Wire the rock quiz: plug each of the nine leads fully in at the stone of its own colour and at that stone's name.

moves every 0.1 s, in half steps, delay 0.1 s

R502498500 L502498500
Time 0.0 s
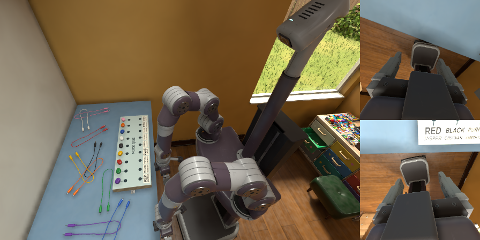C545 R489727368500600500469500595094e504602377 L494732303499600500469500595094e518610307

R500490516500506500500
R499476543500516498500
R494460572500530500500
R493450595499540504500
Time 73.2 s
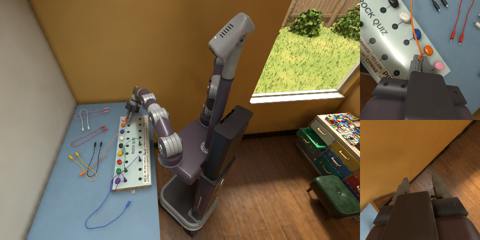C545 R582697546513583554590513458060e563601464 L416738482466582454419500559011e464665452

hold
hold
hold
L501498496
hold
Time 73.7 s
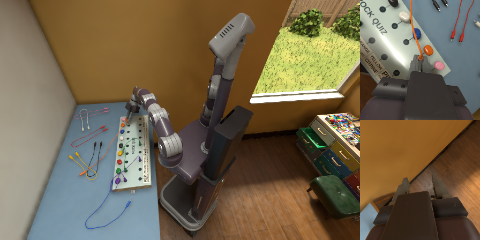C545 R582697545513583554590513458060e563601465 L416738482466582454419500559011e464665452

hold
L499498496
hold
hold
L503508495
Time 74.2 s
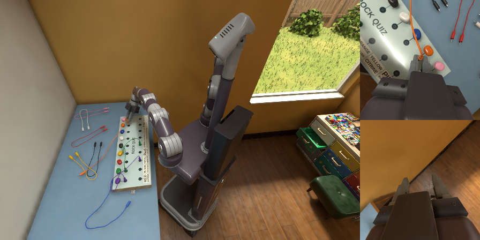C545 R582697545513583554590513458060e563601465 L416738482466582454419500559011e464665452

L506516491
L504518493
L501512496
L500510498
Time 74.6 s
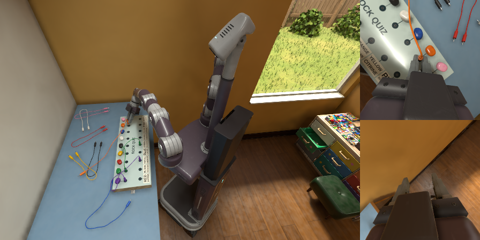C545 R582697545513583554590513458060e563601465 L417741481466582454419500559011e464666452

L500508498
L500508498
L500508498
hold
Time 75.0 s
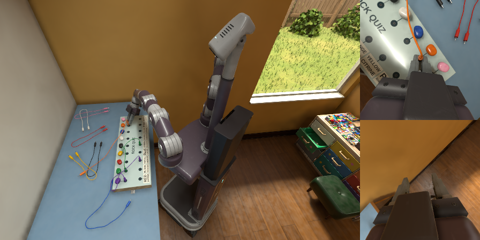C545 R582697545513583554590513458060e563601465 L417743481466582454419500559011e464668452

hold
hold
L500512498
L500520498
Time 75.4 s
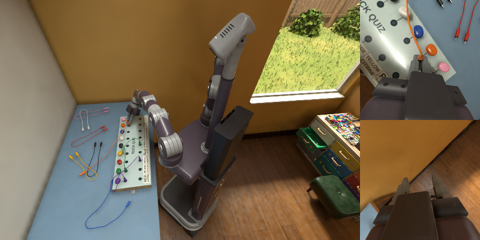C545 R582697545513583554590513458060e563601465 L417743482466582454419500559011e464668452

L500524498
L500526498
hold
hold
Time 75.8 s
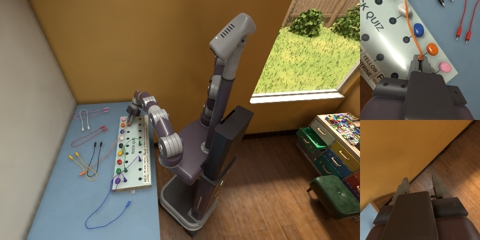C545 R583697545512583554590513458060e563601465 L417745482465581453419500559011e464671453

L500506498
L501498496
L501496496
hold
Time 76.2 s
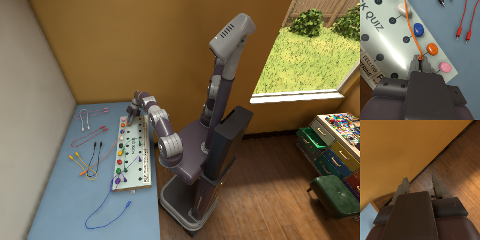C545 R582697545513584554590513458060e563601465 L417745482466582454419500559011e464670452

hold
hold
hold
L500496498500500500514
hold
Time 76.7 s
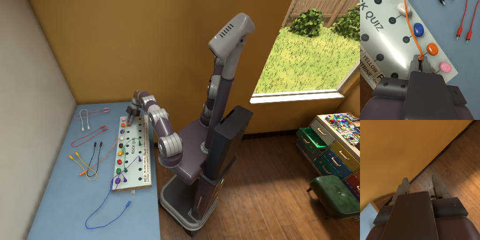C545 R582697545513583554590513458060e563601464 L417745482466582454419500559011e464669452

hold
hold
L505484503
L513456515
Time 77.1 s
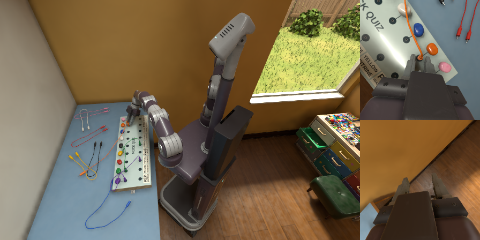C545 R582697545513583554590513458060e563601465 L417745482466582454419500559025e465669452

L516424520503494505500
L513398513510484512500
Re500498500 L498400489520470523500e509420477
L478426458528456533500
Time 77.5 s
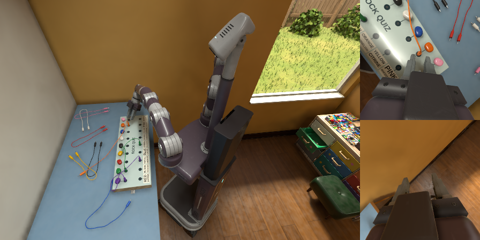C545 R582697546513583554590513458060e563601465 L420728485464582455416492553025e467656451

L463456428533448538505
L452474412536444541500
L446490402536444541508
L443500397536444543500
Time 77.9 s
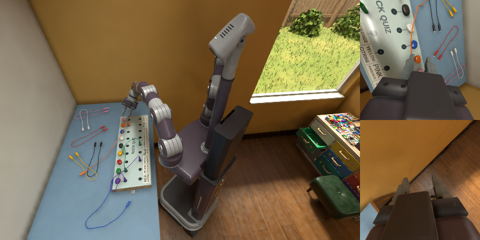C545 R582697545513583554590513458060e563601465 L413720473458582460409463519030e467643442

L443512397536444543508
L445524398536444541500
L443532397536446541508
L443532397536446543500
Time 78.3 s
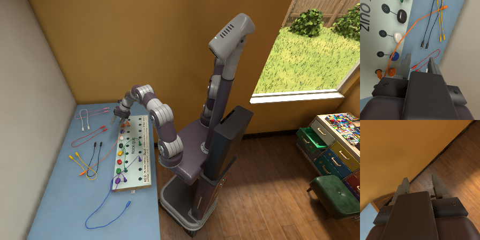C545 R582697545513583554590513458060e563601465 L399723450449577462430437466054e462637427

L443528397534444542506
L443526397536444543500
L443524397536444543500
L443522397536444543500
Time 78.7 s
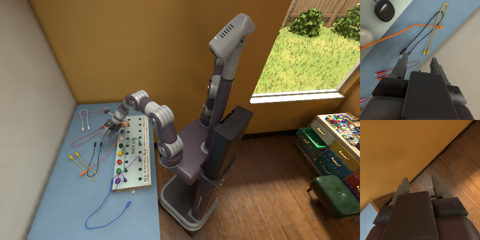C545 R582697545513583554590513458060e563601465 L387730429442570460472436429060e457641418

L441518397536444543500
L441516397536444543500
L443514397534444542500
L445512398533444544500
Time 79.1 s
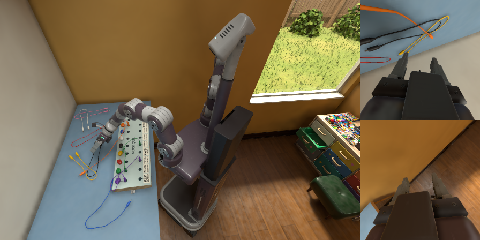C545 R582697545513583554590513458060e563601465 L375733408439564453522456413060e451648409

L447514404533446544500
Re500498500 L451516414534448542500e477552466
L464522433527456535500
L478530458520470523500
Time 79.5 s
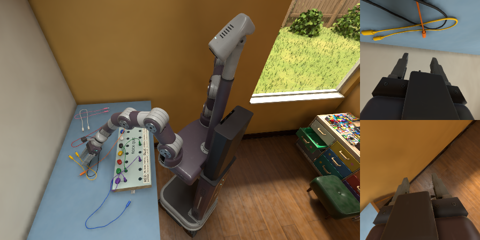C545 R582697545512583554590513458060e563601465 L364737389441559444563490423060e445658402

L488526479510484512500
L496514491503494507500
hold
L502498500500500500500
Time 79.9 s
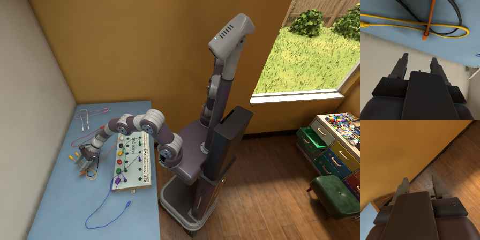C545 R582697545513583554590513458060e563601465 L362742385442557442571500430060e444662402

hold
hold
L505520495500500500468
L508540492
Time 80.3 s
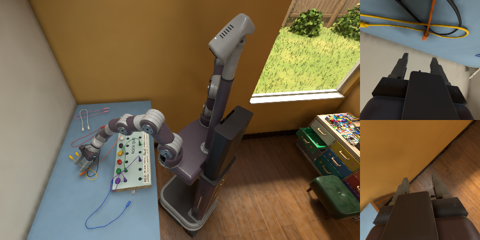C545 R582697545513583554590513458060e563601465 L362742385442557442571500430057e444663402

L508552493500498500500
L505550497
L504538499
L502526498
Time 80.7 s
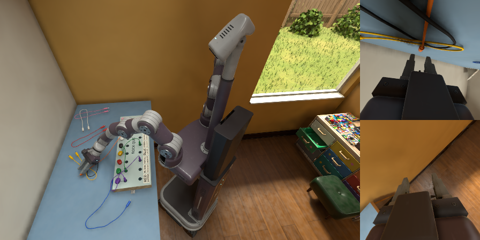C545 R582697545513583554590513458060e563601465 L363752384443557441572499430028e442671402

L502516498
L502512498
L500508498
L500506500
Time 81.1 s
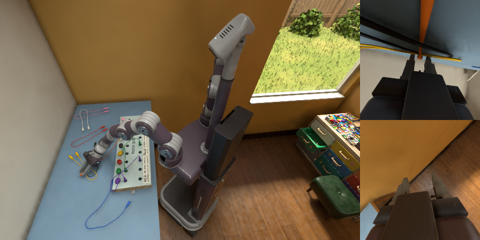C545 R582697545513583554590513458060e563601465 L363756384443557441572500430028e442673402

hold
hold
L500504498500500500472
hold
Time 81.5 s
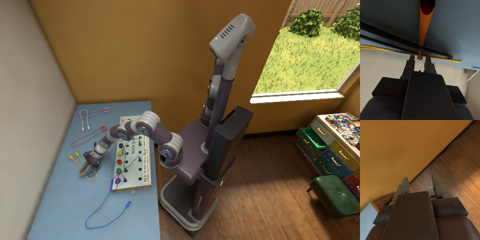C545 R582697545512583554590513458060e563601465 L363756384443557441572500430026e441674402

L500502498
L500502498502500498500
hold
hold
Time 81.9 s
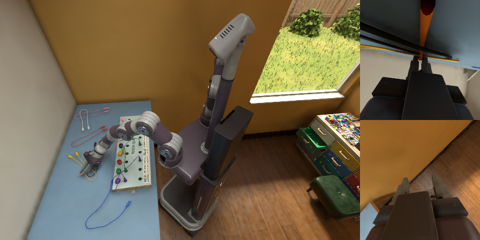C545 R582697545513583554590513458060e563601465 L363756384443557441572500430012e441673402

hold
hold
L502476502495510493500
L503450507487520485500
L503438513477534474500
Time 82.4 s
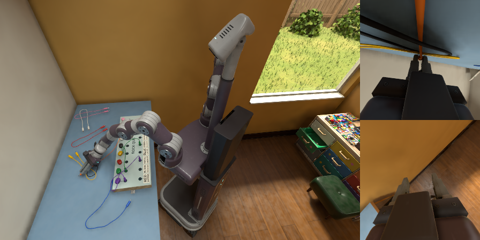C545 R582697545513583554590513458060e563601465 L363751385442558443567494426012e443668402

L508448520469548464500
L504454528466554458500
L503460531464554457500
L501460533464554457500
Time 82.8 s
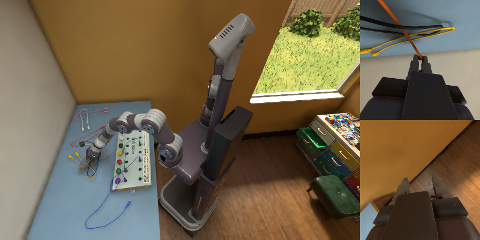C545 R582697545513583554590513458060e563601465 L364742390439562450530460413012e444656402

L499462534464556457500
L498460536466556458500
L498460536466554460500
L496462536466552460500
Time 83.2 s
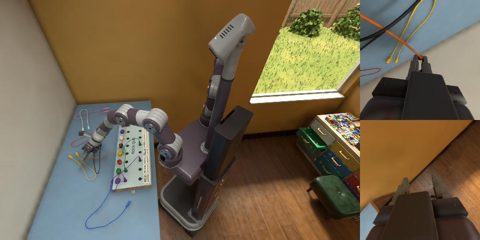C545 R582697545513583554590513458060e563601465 L364735397440568457486439422012e444648404

L496464536467552462500
L499466534469550463500
L501468533469548463500
L505470532467550462500
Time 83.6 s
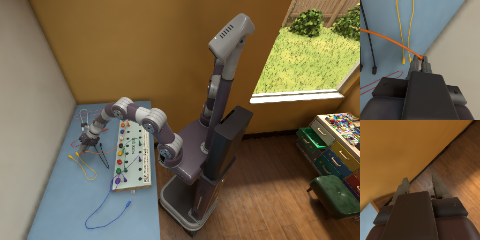C545 R582697545513583554590513458060e563601465 L363727405446575461440434455012e442638407

L511474533467552462500
L519478533465552462500
L528480533466554460500
L536486532464554457500
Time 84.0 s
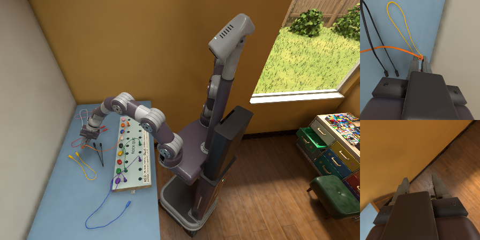C545 R582697545513583554590513458060e563601465 L367722413454580462414449498012e442634410

L542490532464554457500
L550494534464556457500
L559494538466554460500
L578494546469546464500
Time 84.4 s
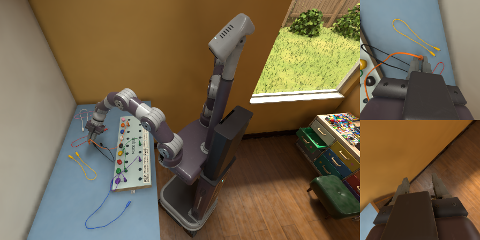C545 R582697545513583554590513458060e563601465 L375721419462582458410478538012e444633414

L597496552475536472500
L609498555485522482500
L615500556494508490500
L615498554
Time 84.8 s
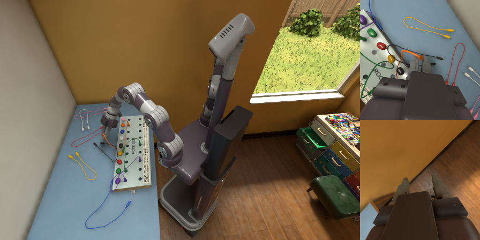C545 R582697545513583554590513458060e563601465 L398720432466582454420500560012e456628423

L615498554
L617500554
L617500554
L615506554
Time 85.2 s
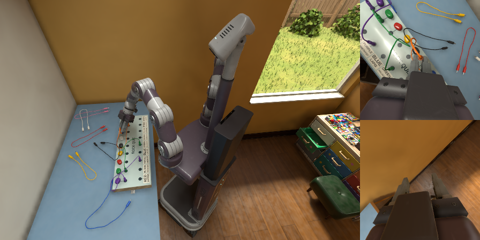C545 R582697545513583554590513458060e563601465 L422720444466582454420500560012e469625430

L610516551
L587546540
L561574528
L532578513
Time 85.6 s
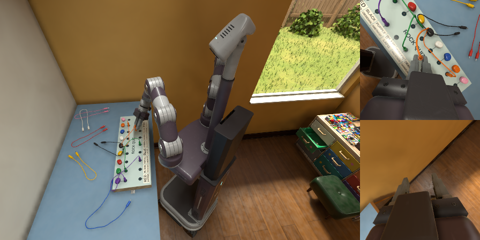C545 R583697545513583554590513458060e563601465 L440727453466582453420501559012e476627436

L510560502
L500534498
hold
hold
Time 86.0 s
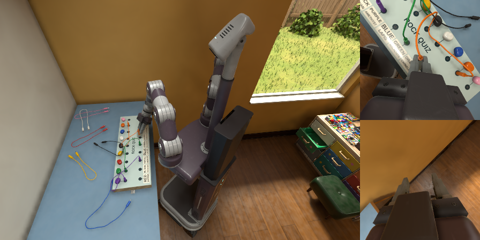C545 R582697545513583554590513458060e563601465 L442737454466582454419500559012e477635441

hold
L501508494502500498500
L502516490505500497500
L502518492
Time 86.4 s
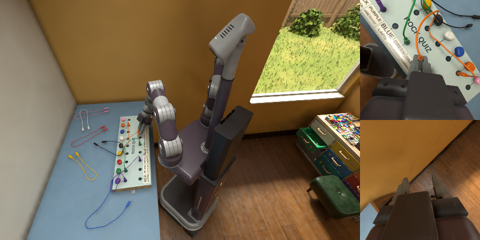C545 R582697545513583554590513458060e563601465 L443739453467583455419500559012e476636441

L501514496
L500510498
L500510498
L500510498
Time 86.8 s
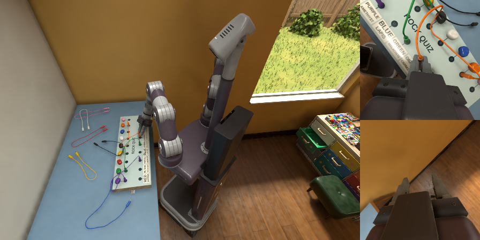C545 R582697545513583554590513458060e563601465 L443742453467583455419500559012e476637442

L500508498
hold
hold
hold
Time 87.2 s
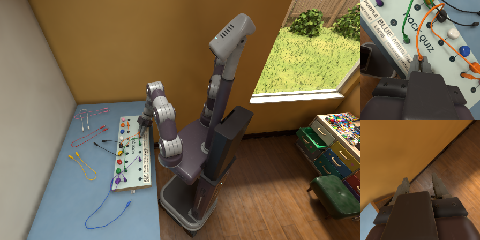C545 R582697545513583554590513458060e563601465 L443743453467583455419500559012e476638442

L500512498
L500522498
L500524498
L500524498
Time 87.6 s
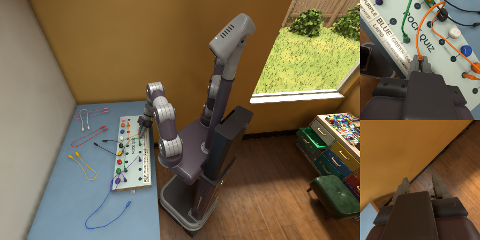C545 R583697545512583554590513458060e563601465 L443744453467582454419500559012e476639443

L500522498
hold
hold
hold
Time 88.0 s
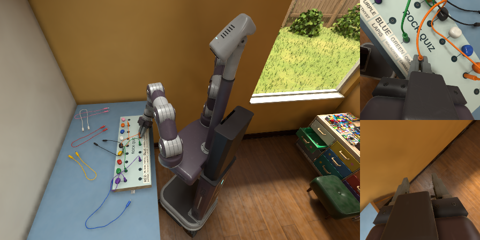C545 R583697545512583554590513458060e563601465 L443745453466582454419500559012e476641444

hold
L500506498
L500498498
L500496498
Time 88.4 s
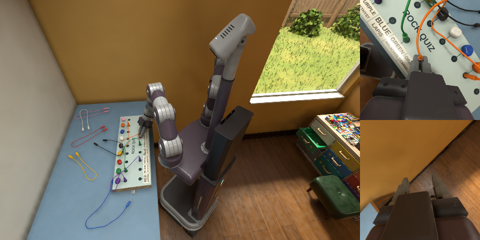C545 R582697545513583554590513458060e563601465 L443745453467583455419500559012e476640443

hold
hold
hold
hold
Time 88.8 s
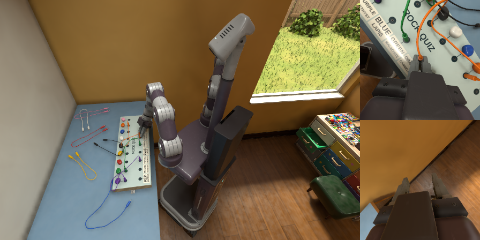C545 R582697545513583554590513458060e563601465 L443745453467583455419500559012e475640443

hold
hold
hold
hold
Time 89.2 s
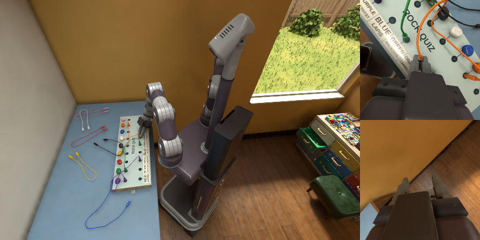C545 R582697545513583554590513458060e563601465 L443745453467583455419500559012e475640443

hold
hold
hold
hold
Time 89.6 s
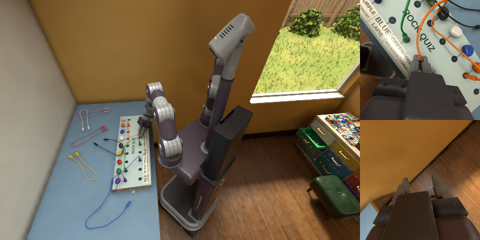C545 R582697545513583554590513458060e563601465 L443745453468583455419500559012e475640443

hold
hold
hold
hold
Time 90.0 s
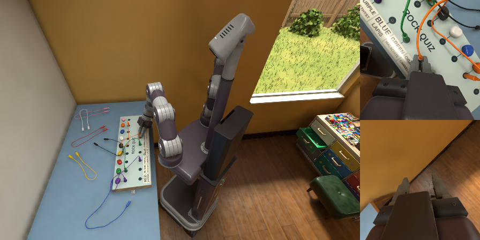C545 R582697545513583554590513458060e563601465 L443745453468583455419500559012e475640443

hold
hold
hold
hold
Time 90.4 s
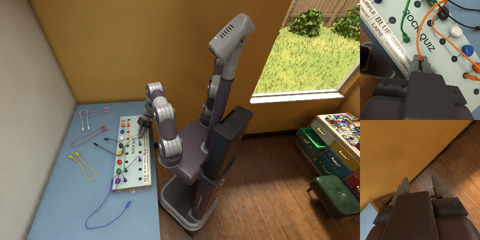C545 R582697545513583554590513458060e563601465 L443745453468583455419500559012e475640443

hold
hold
hold
hold
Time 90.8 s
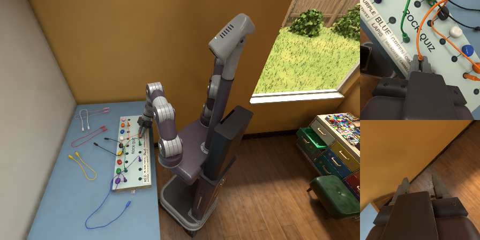C545 R582697545513583554590513458060e563601465 L443745453468583455419500559012e475640443

hold
hold
hold
hold
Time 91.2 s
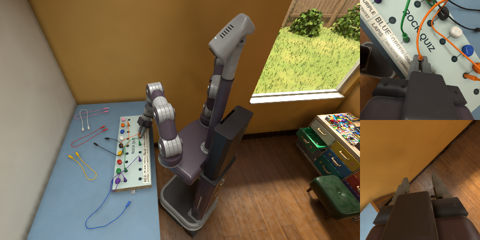C545 R582697545513583554590513458060e563601465 L443745453467583455419500559012e475640443

hold
L500496498500500500514
hold
hold
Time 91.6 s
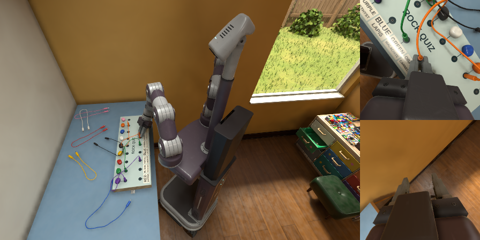C545 R582697545513583554590513458060e563601465 L443745453468583455419500559026e475640443

hold
L502492500
L510468510
L516438520504498501500
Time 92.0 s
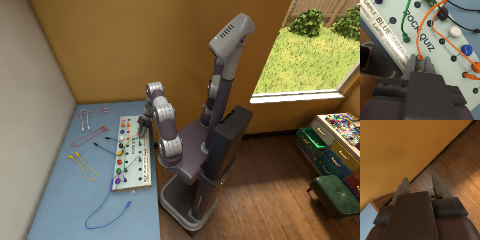C545 R582697545513583554590513458060e563601465 L443742454467583455419500559026e476638443

L512410521512492503500
L495400513521484505500
L459422499538470506500
L425454486552460507512
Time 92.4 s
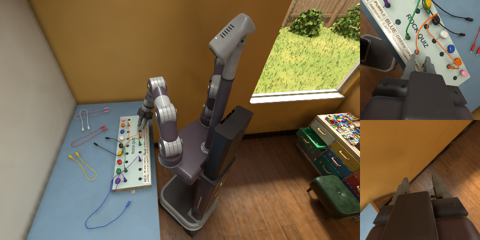C545 R583697545512584554590513458060e563601465 L442725458469589466413488548026e478624433

L400480478559456509500
L391494476561454509512
L387508475561454511500
L387518475559456511511
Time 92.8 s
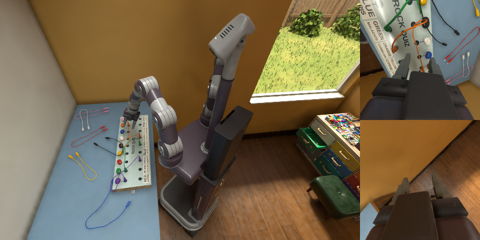C545 R582697545512583554590513458060e563601465 L420723453470595496405470509049e468618418

L385528475561456511500
L383534474561454511500
L385534475561454511500
Re500498500 L385530475561456511500e434554465
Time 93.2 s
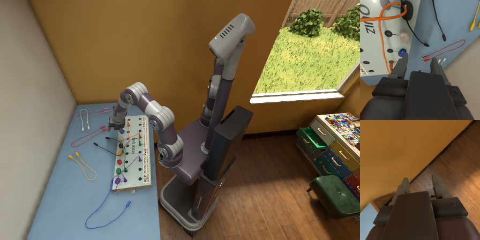C545 R582697545512583554590513458060e563601465 L396730448459588525412469464060e455624411

L383524474561456511500
L387522473561456511500
L395522475561456513500
L413524479555460512500
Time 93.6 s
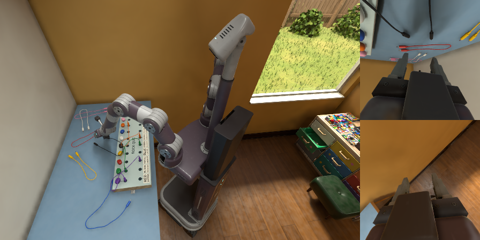C545 R582697545512583554590513458060e563601465 L373735444442569544431487429060e441638404

L442530485539470509500
L471534492521482505500
L492524498510492502500
hold
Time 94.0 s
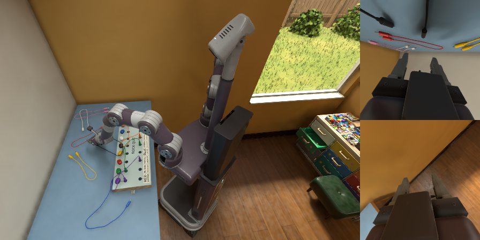C545 R582697545513583554590513458060e563601465 L364741442433558547443500418060e436648403

hold
hold
hold
hold
